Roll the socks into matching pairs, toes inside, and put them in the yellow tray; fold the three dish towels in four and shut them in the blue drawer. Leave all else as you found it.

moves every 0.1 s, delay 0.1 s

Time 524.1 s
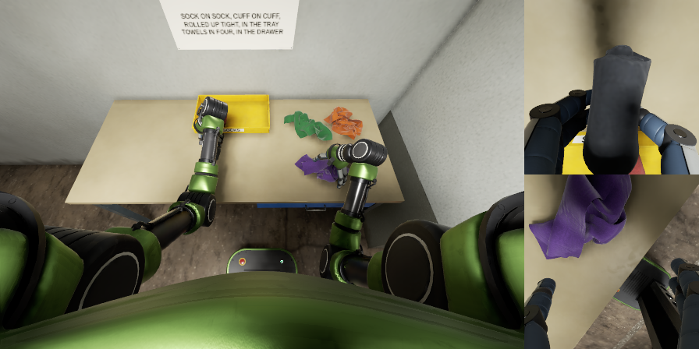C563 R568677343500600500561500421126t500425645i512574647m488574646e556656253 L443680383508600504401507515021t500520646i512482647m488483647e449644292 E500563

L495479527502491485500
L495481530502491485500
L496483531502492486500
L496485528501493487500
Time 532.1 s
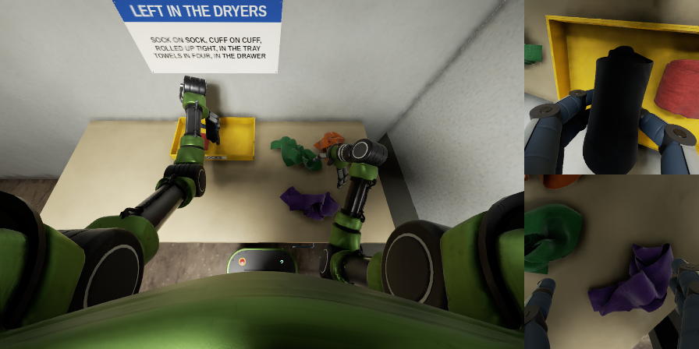C563 R570676340500600500560500420126t500425645i512574647m488574646e558655250 L444677400534594510406534501020t500520646i512482647m488483647e444630309 E500563

L500526505
L502523502
L504521501
L507518499501500500500
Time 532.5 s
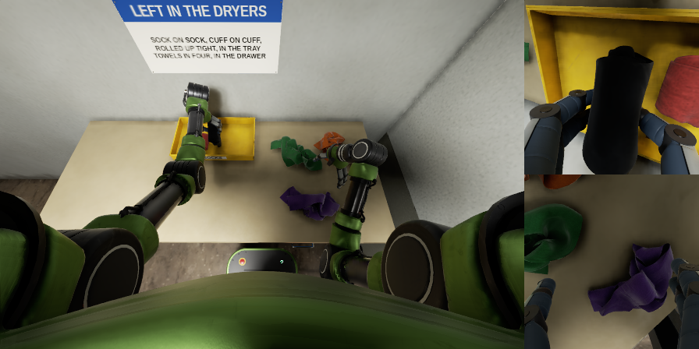C563 R570676340500600500560500420126t500425645i512574647m488574646e558655250 L444685403534594509406534501020t500520646i512482647m488483647e444629310 E500563

L510517499
L511515499
L512514499
L512513499
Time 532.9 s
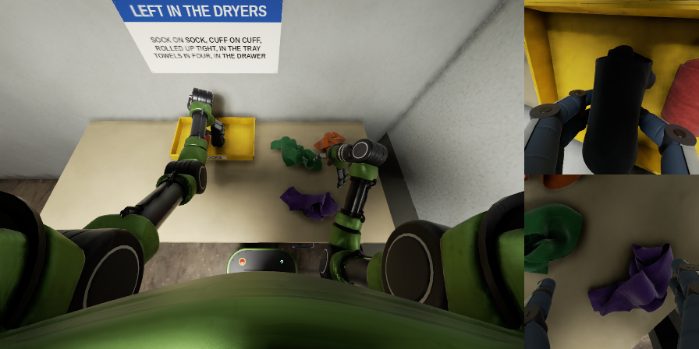C563 R570676340500600500560500420126t500425645i512574647m488574646e558655250 L447691403534593510406534502020t500520646i512482647m488483647e445629310 E500563

L513513498
L514512498
L514512499
L514511499
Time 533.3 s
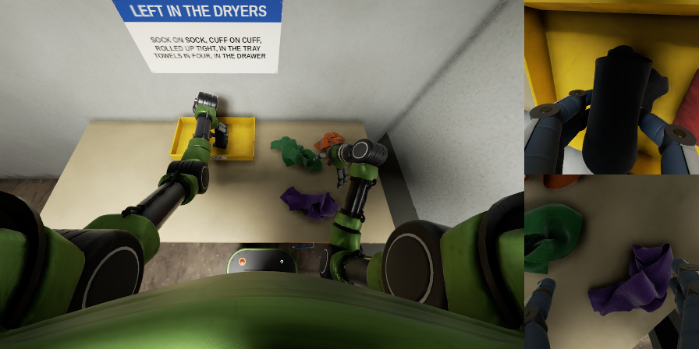C563 R570676340500600500560500420126t500425645i512574647m488574646e558655250 L451696403534593510406534502020t500520646i512482647m488483647e447628310 E500563

L513511499
L513510499500500499500
L511510498500500498500
L510510498500500497500
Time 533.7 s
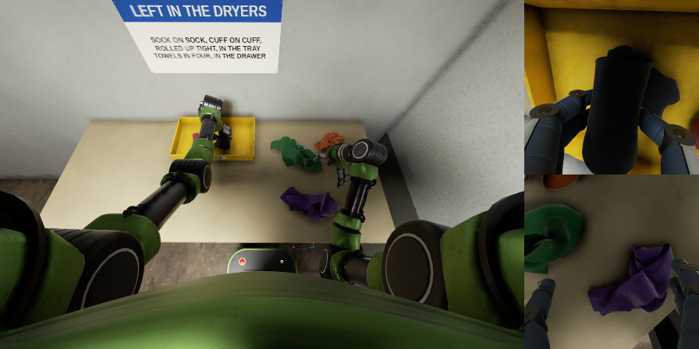C563 R570676340500600500560500420126t500425645i512574647m488574646e558655250 L455699403534593510406534502020t500520646i512482647m488483647e448628311 E500563

L509510498500500496500
L509509499500501496500
L508508499500501496500
L506507499
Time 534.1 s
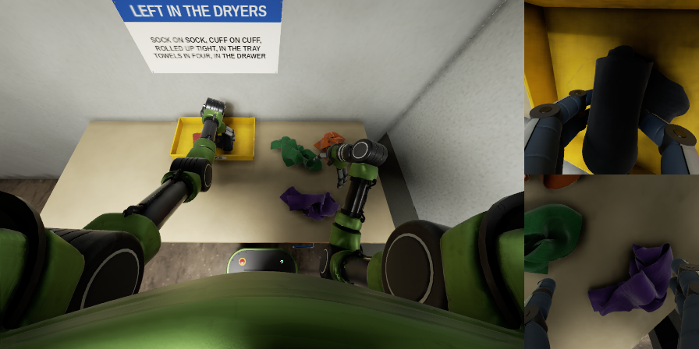C563 R570676340500600500560500420126t500425645i512574647m488574646e558655250 L458703403537592510407538502020t500520646i512482647m488483647e449627312 E500563

L504505499501500497500
hold
hold
hold
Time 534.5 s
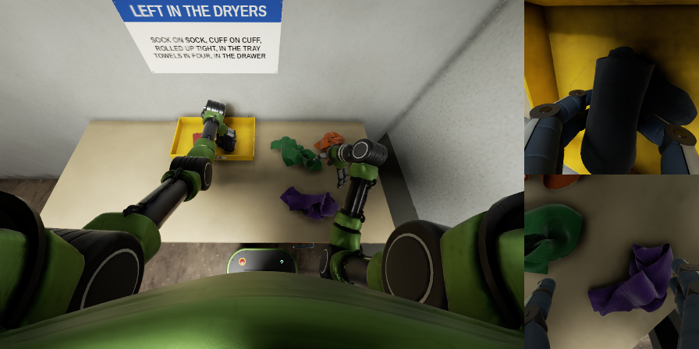C563 R570676340500600500560500420126t500425645i512574647m488574646e558655250 L460705403540591510409540502020t500520646i512482647m488483647e449626312 E500563

hold
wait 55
L499499499500500498500
L498499499500501496500
L496499499500501494500
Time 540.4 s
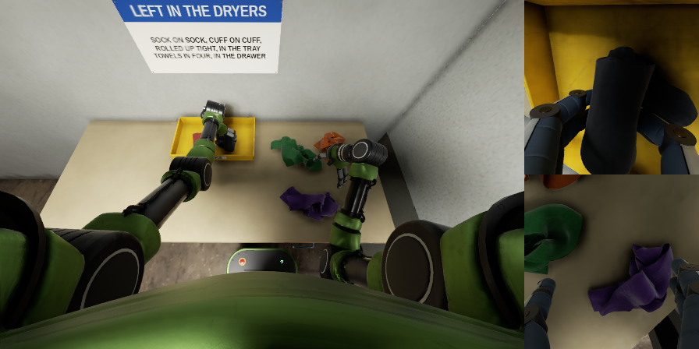C563 R570676340500600500560500420126t500425645i512574647m488574646e558655250 L460705403541590510409541502020t500520646i512482647m488483647e449627312 E500563

L495499499500501492500
L494499499500501490500
L494499499500501489500
L493499498501501488500
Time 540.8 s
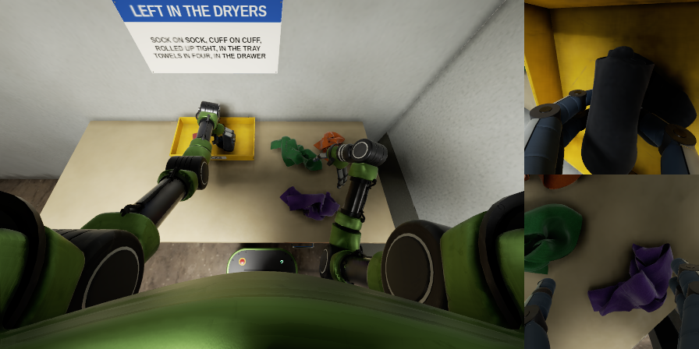C563 R570676340500600500560500420126t500425645i512574647m488574646e558655250 L459705403549587509413549503020t500520646i512482647m488483647e446626313 E500563

L494499498501501489500
L494499498501501490500
L496498499500501492500
L497498499
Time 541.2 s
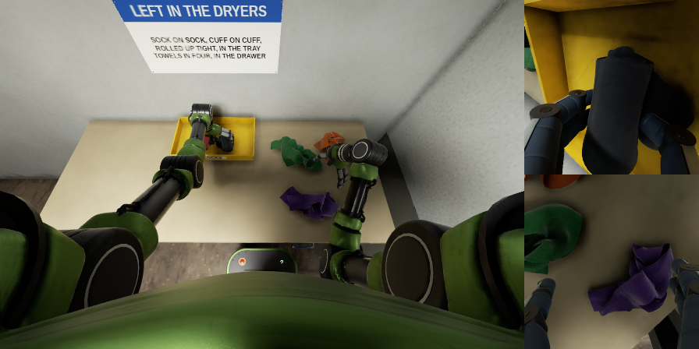C563 R570676340500600500560500420126t500425645i512574647m488574646e558655250 L457705403559580509419559505020t500520646i512482647m488483647e443626313 E500563

hold
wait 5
L501499498
hold
hold
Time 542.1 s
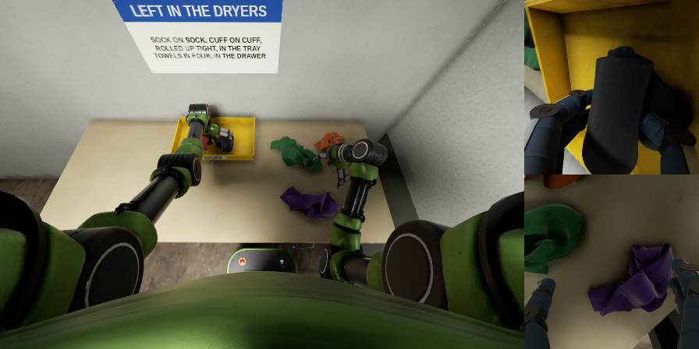C563 R570676340500600500560500420126t500425645i512574647m488574646e558655250 L457704403561578509421561505020t500520646i512482647m488483647e441624314 E500563

hold
L500498498500499502500i500501500m500501500
L500497498500499503500t500506500i500494500m500494500
L501497498500499505500t500518501i500482501m500481501
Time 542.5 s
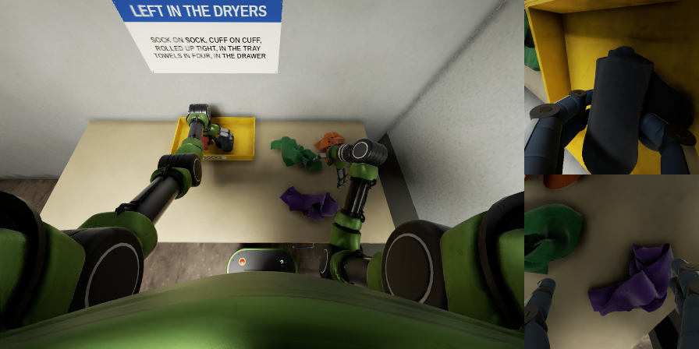C563 R570676340500600500560500420126t500425645i512574647m488574646e558655250 L457704403561579509421561504020t500520646i512482647m488482647e441625314 E500563

L501497499500500505500t500525500i500475500m500475500
L501498499500500506500t500521499i500478499m500478499
L500498499500500506500t500518498i500486499m500486499
L501500498500499506500t500516498
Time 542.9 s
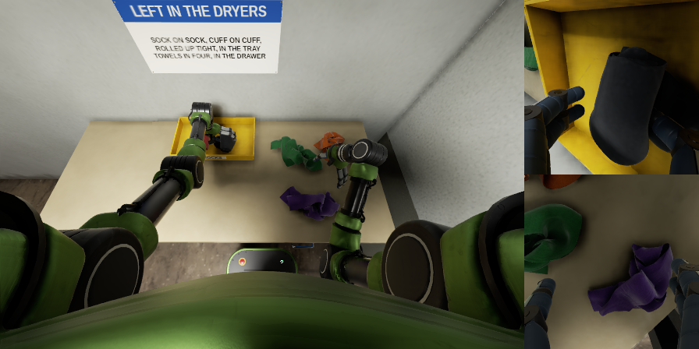C563 R570676340500600500560500420126t500425645i512574647m488574646e558655250 L457703403556582509417556504062t500538646i512459647m488459647e443626313 E500563

L500501498500499505500t500514499
L500501498500499505500t500513499
L500501498500499505500t500511500
L500501498499500505500t500510500
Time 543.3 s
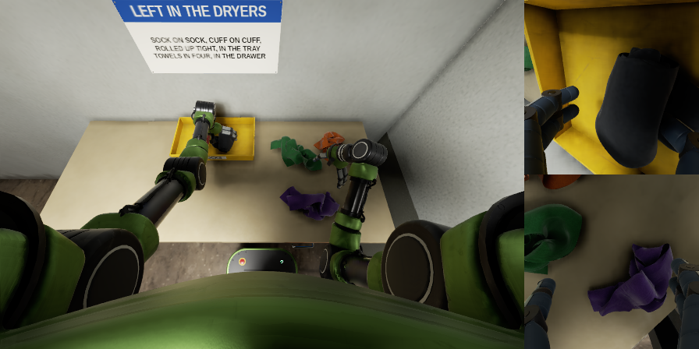C563 R570676340500600500560500420126t500425645i512574647m488574646e558655251 L457703403551585510414551504075t500547644i512455647m488455647e444627313 E500563

L500500498499500505500
L501500498499500505500t500507500
L501500498500499505500t500505500
L501500498500499505500
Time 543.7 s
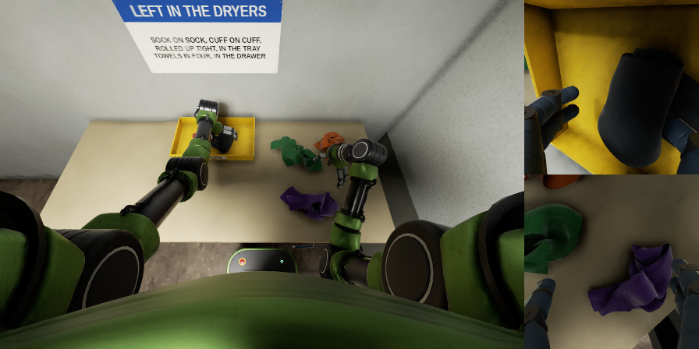C563 R570676340500600500560500420126t500425645i512574647m488574646e558655251 L457703403546588510411546503079t500551645i512455647m488455647e446627313 E500563

L500499498500499505500t500502501
L500499498500499505500t500500501
L501498498500500506500t500498501
L501498498500500506500t500497500
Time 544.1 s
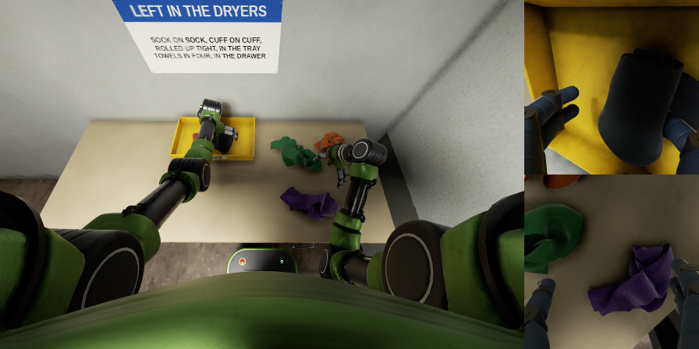C563 R570676340500600500560500420126t500425645i512574647m488574646e558655250 L457703403541591510409541502080t500552646i512455647m488455647e448627312 E500563

L501498499500500506500t500497500
L501498499500499505500t500496500
L501498499500499505500
L501497499500499505500
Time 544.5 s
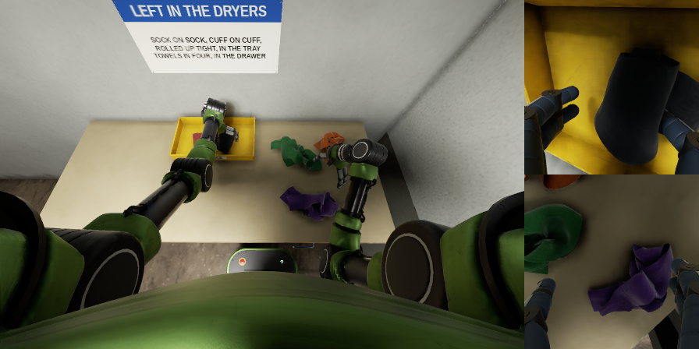C563 R570676340500600500560500420126t500425645i512574647m488574646e558655250 L458702403535593510406535502077t500549646i512455647m488455647e449627312 E500563

L501497499500500505500
L501498499500500504500
hold
hold
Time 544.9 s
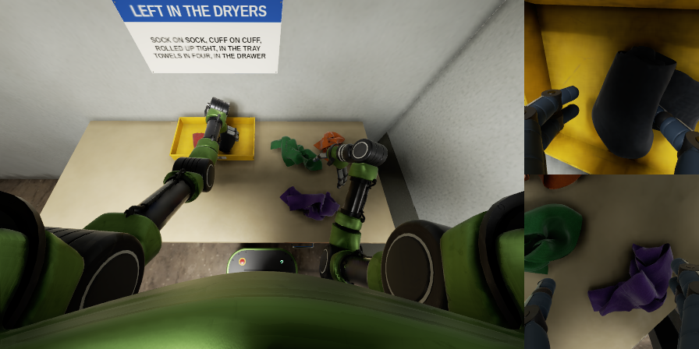C563 R570676340500600500560500420126t500425645i512574647m488574646e558655250 L458702403530595510405530501075t500547646i512455647m488455647e451627312 E500563

hold
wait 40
L497497499500499502500
L494496499500499504500
L491493499500499508500
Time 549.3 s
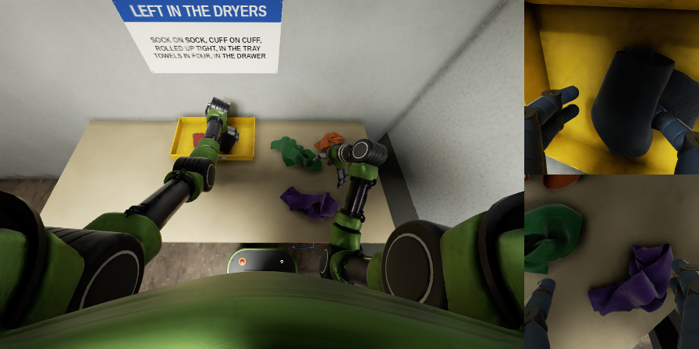C563 R570676340500600500560500420126t500425645i512574647m488574646e558655250 L458702403529595510404529501075t500547646i512455647m488455647e451627312 E500563

L491491499500499510500
L493488499500499511500
L496484498500499511500
L498481499500499511500
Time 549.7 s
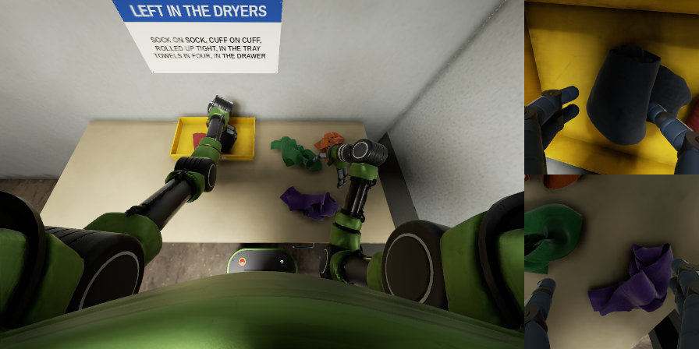C563 R570676340500600500560500420126t500425645i512574647m488574646e558655250 L455700403519598510402519500075t500547646i512455647m488455647e452627312 E500563

L499479498499499510500
L500479499499499509500
L500479498499499508500
L501480497
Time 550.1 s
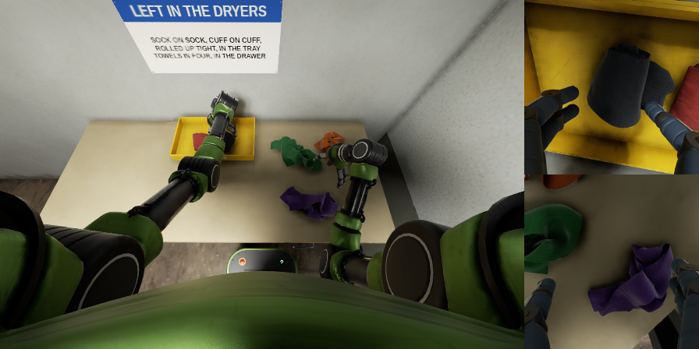C563 R570676340500600500560500420126t500425645i512574647m488574646e558655250 L454694403509599510400509499075t500547646i512455647m488455647e455626312 E500563

L503480495
L504482494
L506483493
L505486493
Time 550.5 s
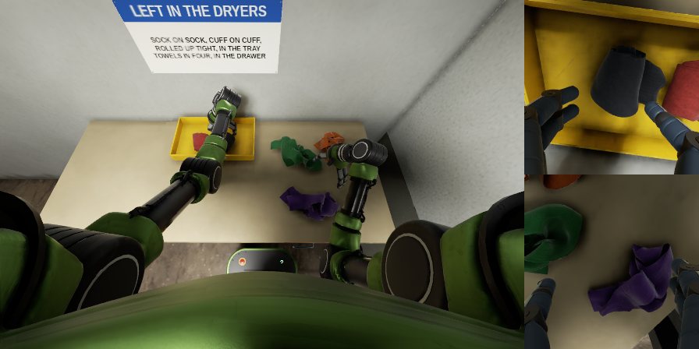C563 R570676340500600500560500420126t500425645i512574647m488574646e558655250 L455688402505599510400505498075t500547646i512455647m488455647e456627311 E500563

L505489494
hold
hold
L500498498
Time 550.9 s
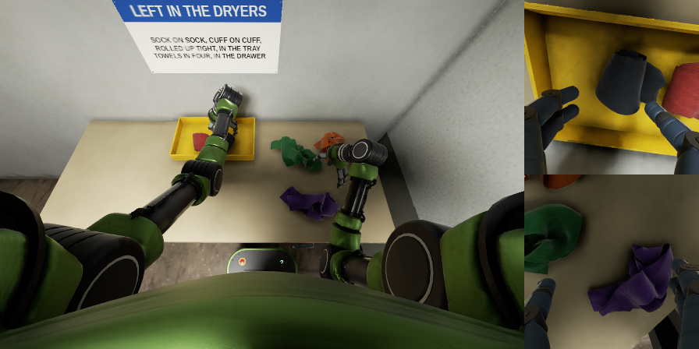C563 R570676340500600500560500420126t500425645i512574647m488574646e558655250 L457685400505599510400505498075t500547646i512455647m488455647e457628310 E500563

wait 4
R500505499e500505501 L500504499e500504501
R500513499e500513501 L500513499e500512501
R500521499e500522501 L500521499e500521501
R499524499e500526502 L499525499e500525501
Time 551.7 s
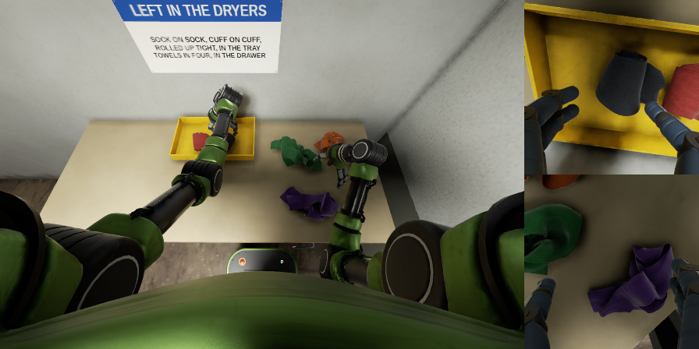C563 R570677340500600500560500420126t500425645i512574647m488574646e558656250 L457685400505599510400505498075t500547646i512455647m488455647e457629310 E500563

R499521499e500523502 L499521499e500522501
R499513499
hold
L500501499
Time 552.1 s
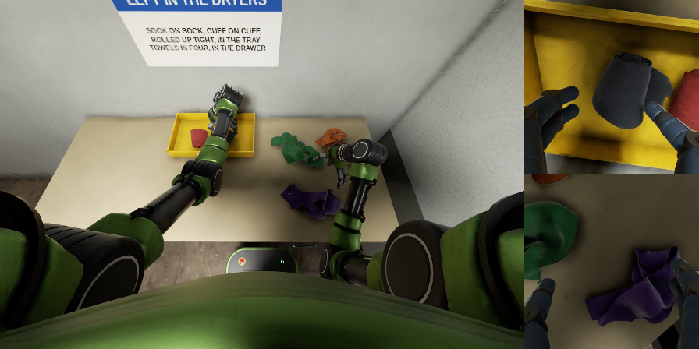C562 R569674344500600500561500421126t500425645i512574647m488574646e557654254 L455683403505599510400505498075t500547646i512455647m488455647e456627312 E500563

hold
L500500499
hold
hold
L502500499501501503500t500496500i500505500m500505500
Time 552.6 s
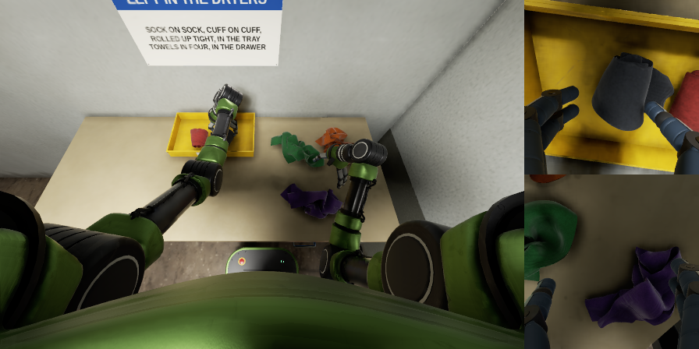C562 R569674344500600500561500421126t500425645i512574647m488574646e557653254 L455683403505599510400505498075t500547646i512455647m488455647e456626313 E500563

L505501499501502506500t500489500i500512500m500512500
L508503498501503511500t500489500i500512500m500512500
L511505499501503515500t500489500i500511500m500511500
L512506499501504518500t500496499i500503499m500503499
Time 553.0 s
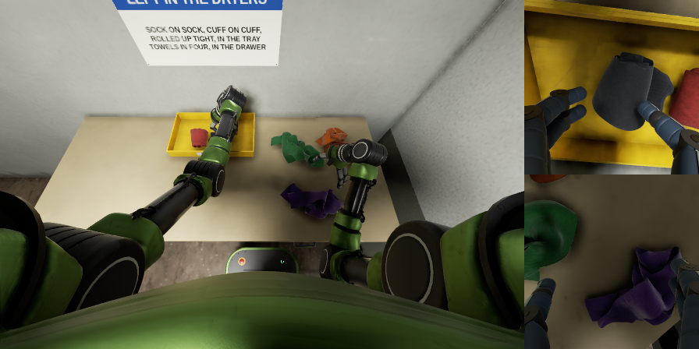C562 R569674344500600500561500421126t500425645i512574647m488574646e557653254 L456683403498599510400498500056t500538646i512465647m488465647e457626312 E500563

L511507499501505519500t500489497i500509498m500509498
L508509498501504517500t500497499i500502500m500502500
L505510498500503513500t500490498i500508499m500508499
L503510499500501508500t500502501i500498501m500498501
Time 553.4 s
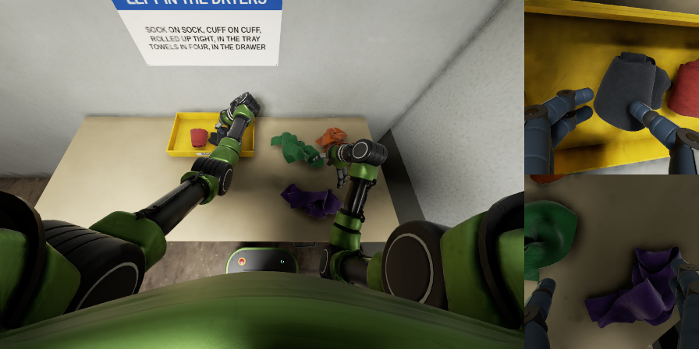C563 R572675341500600500561500421126t500425645i512574647m488574646e561654251 L462687400480597511402479503041t500530644i512471646m488471646e467625310 E500563

L501511499500500505500
L500512498500500503500
L500512498501500503500t500502501
L500512498
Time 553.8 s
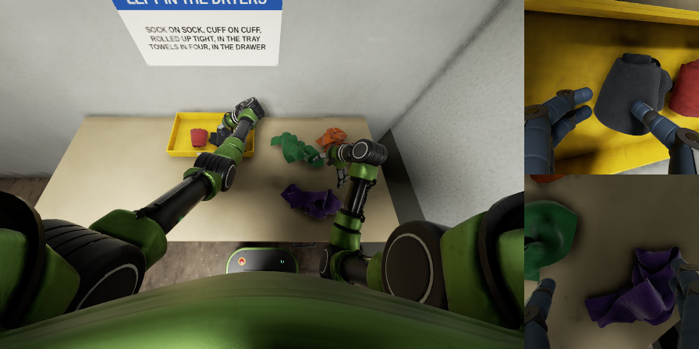C562 R569674344500600500561500421126t500425645i512574647m488574646e557653254 L460689403474596511404473504044t500531645i512470646m488470646e466621315 E500563

L500512499501500502500
L500510499
L500508499500500501500
hold
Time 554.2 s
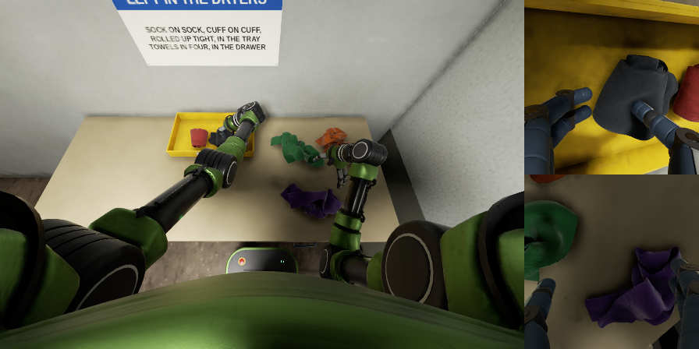C562 R569674344500600500561500421126t500425645i512574647m488574646e557653254 L460693403472595512404471504045t500532646i512470646m488470647e467619317 E500563

L499502498
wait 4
L498500499
hold
hold
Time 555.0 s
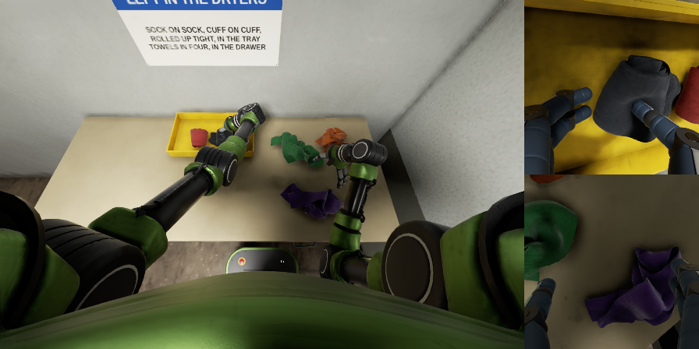C562 R569674344500600500561500421126t500425645i512574647m488574646e557653254 L460694403471595512404471504045t500532646i512470646m488470647e468617318 E500563

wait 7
R500499499 L499499498t500499499
R500498499e501504504 L499498498e500506499
Re502509506 Le499515496
Re503515509 Le498524494
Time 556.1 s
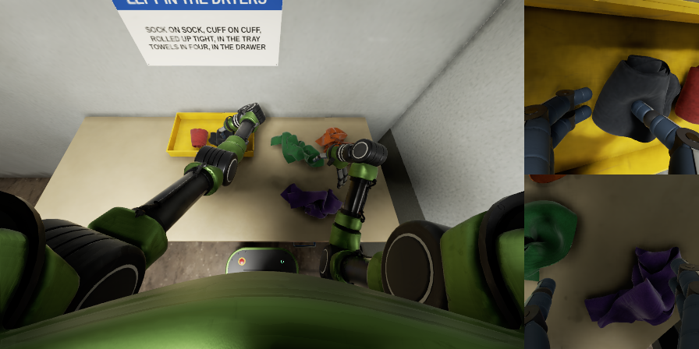C563 R572675341500600500561500421126t500425645i512574647m488574646e561654251 L462695400471595512404471504044t500531645i512470646m488470647e471619314 E500563

Re503520511 Le498529493
Re504523514 Lt500500501e498532494
Re504524515 Le498532495
R499499499e504524515 Le499531496
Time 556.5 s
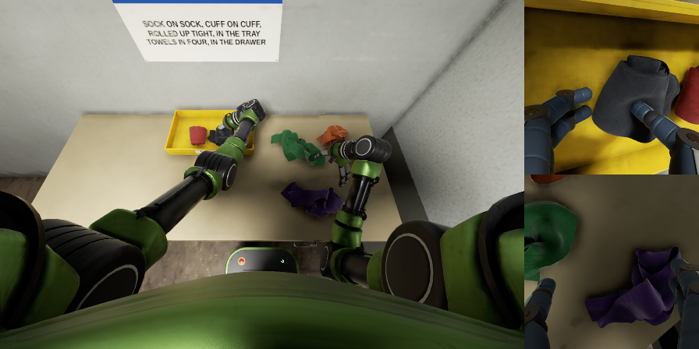C563 R571671343500600500561500420126t500425645i512574647m488574646e560656255 L461691403471595512404471505044t500531645i512470646m488470647e468623315 E500563

Re504523515 Le499528497
Re504520514 L499500499e500524499
R499500499e503516512 Le500518500
Re502511509
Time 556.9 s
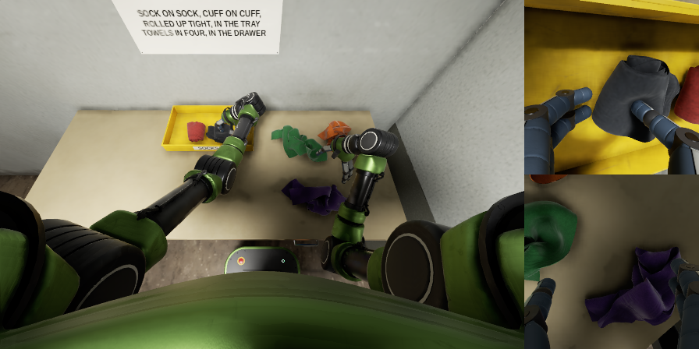C563 R570664336500600500560500420126t500425645i512574647m488574646e560656253 L461685396472595512404471505045t500531646i512470646m488470647e467626306 E500563

hold
hold
hold
hold
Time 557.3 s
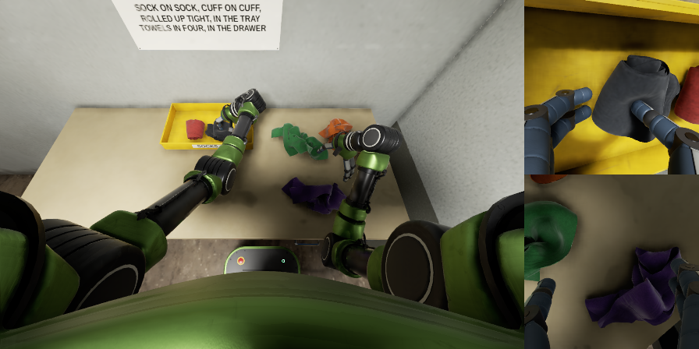C563 R564658339500600500561500421126t500425645i512574647m488574646e555653258 L455679398471595512404471504044t500531646i512470646m488470647e461624309 E500563

L499500498500499502500t500495500i500505500m500505500
L498500498500499504500
L498500498500499506500t500495500m500505500
L497500499501499507500t500495500i500505500m500505500
L497499499501499507500t500494500i500505500m500505500
